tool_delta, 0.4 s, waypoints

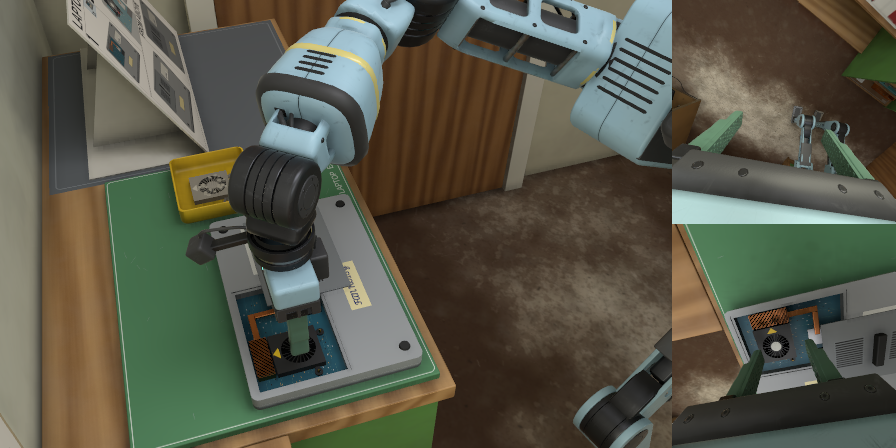R -67 652 507, 1 100 -1, -30 1 96, 58. L 517 516 119, 0 100 0, -58 0 81, 110. Base. Camera 716, -2 70 72, 100 2 0

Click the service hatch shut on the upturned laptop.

R470612490500500500480 L500501500 B500500500
